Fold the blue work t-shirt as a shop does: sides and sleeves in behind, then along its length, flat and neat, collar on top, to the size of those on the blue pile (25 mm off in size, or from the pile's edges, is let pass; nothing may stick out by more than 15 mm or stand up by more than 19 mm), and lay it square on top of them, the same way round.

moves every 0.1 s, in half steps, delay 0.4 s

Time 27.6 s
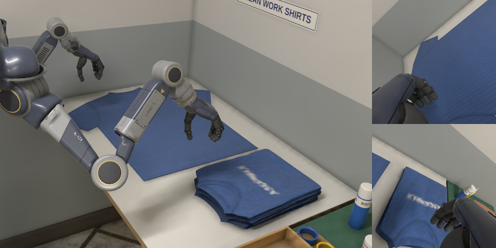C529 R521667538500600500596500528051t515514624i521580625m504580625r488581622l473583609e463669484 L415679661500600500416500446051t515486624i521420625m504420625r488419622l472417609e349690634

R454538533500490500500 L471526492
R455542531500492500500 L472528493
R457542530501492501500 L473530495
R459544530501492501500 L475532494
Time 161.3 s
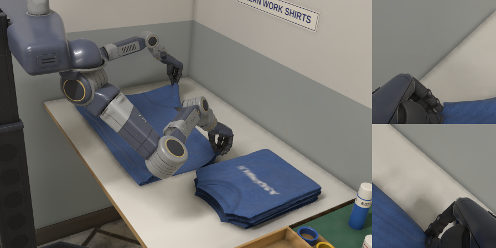C529 R543713596504600502584495554000t516540625i522552626m509552626r487547622l472549609e498666504 L499701719504600502409505459000t516461625i523447626m504451627r487453621l472452609e406670673

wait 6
R496496498 L493486496500500497500
R493492496501500499500 L487474493502500496500
R492490494502500496500 L482470490502498496500
R490490495503500494500 L481470488502498496500
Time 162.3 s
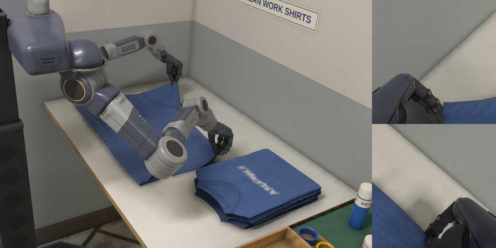C529 R543713596504600503584495554000t516540625i522552626m509552626r487547622l472549609e498667504 L499701719504600502409505458000t516461625i523447626m504451627r487453621l472452609e406670673

R490490495 L479470487502498496500
R490490493503500497500 L476470487502498496500
R490490493503500494500 L475470485502500496500
R489490494503500494500 L472470482502500496500
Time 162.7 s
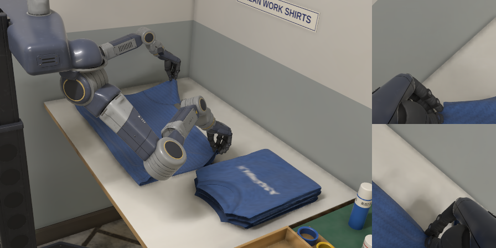C529 R542712596506600504584493554000t516540625i522552626m509552626r487547622l472549609e497667503 L496696718507600503410508458000t516461625i523447626m504451627r487453621l472452609e403671673

R487490493503500494500 L471470481502498496500
R487492493e493500490 L468472481502498496500
R489492491503500497500e493500490 L467474479503498494500
R487490493503500494500e490504487 L462474478503498494500e472512493
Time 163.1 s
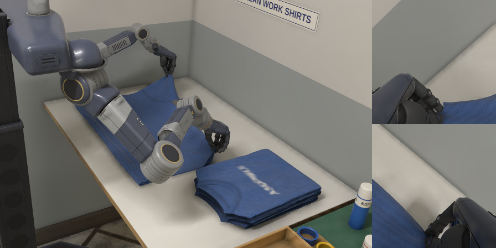C529 R540710595510599506583489554000t516540625i522552626m509552626r487547622l472549609e495668500 L492690715510599505410511457000t516461625i523447626m504451627r487453621l472452609e399673672

R486492491503500494500e488508487 L461476476502498496500
R485494490503500494500e486508488 L460478475502498496500
R485494490503500494500e485508487 L458482473503500494500
R485494490503500494500e483508488 L457482475503500494500
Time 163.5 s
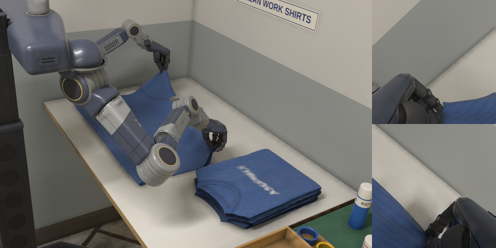C529 R538708593512599508583485554000t516540625i522552626m509552626r487547622l472549609e493669498 L485684711514599507412516456000t516461625i523447626m504451627r487453621l472452609e394677670

R485494490504500496500e483510488 L456486473502498496500
R485496490504500496500e482510487 L454490472503498494500
R482496490503500494500e481510488 L453494470503498494500
R482496490504500493500e479510487 L453494470503498494500
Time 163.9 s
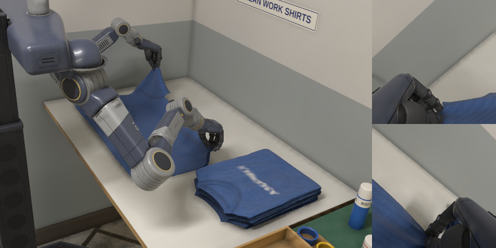C529 R535707591517598511582480553000t516540625i522552626m509552626r487547622l472549609e490671495 L476679705518598510413521455000t516460625i523447626m504450627r487453621l472452609e388681667

R485498490504500493500 L453498470503498494500
R485500490503500494500 L453502470502498496500
R483500488503500494500 L453506470502498496500
R482500490503500494500 L453510473503500494500
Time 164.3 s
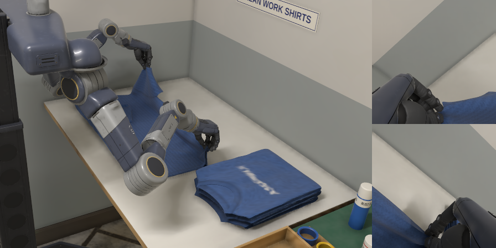C529 R532706589521597513581475553000t516540625i522552626m509552626r487547622l472549609e486673492 L467677699522597512415525454000t516460625i523447626m504450627r487453621l472452609e382687660

R482502490503500494500 L454514472503500494500
R483504491503500494500 L456516473503498494500
R485506490503500494500 L456518473503498494500
R485504490506500495500 L457520475503498494500
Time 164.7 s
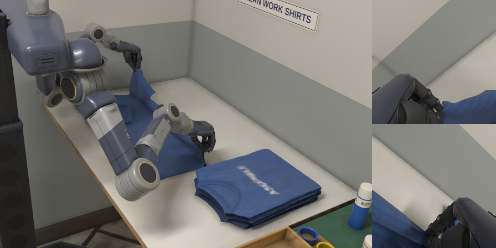C529 R529706587525595516580470552000t516540625i522552626m509552626r487547622l472549609e480675488 L457678693526595515417530454000t516460625i523447626m504450627r487453621l472452609e377693649

R485504490506500495500 L460524475503498494500
R485506490503500494500 L461526476502498496500
R486508491503500494500 L465528478503498497500
R487508493503500494500 L467530479504498496500
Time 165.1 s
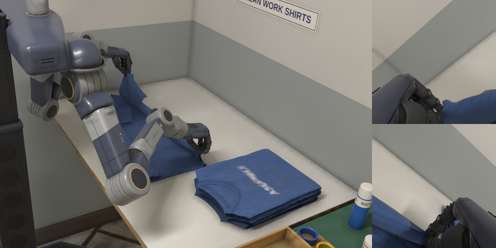C529 R526707585529594518579466551000t516540625i522552626m509552626r487547622l472549609e474678486 L448682687531594517419535454000t516460625i523447626m504450627r487453621l472452609e376699631

R487508493503500494500 L468532481503498494500
R486506491503500494500 L469534482502498496500
R487508493 L471534484502498496500e544474433
R489508494503500497500 L472536485503498494500
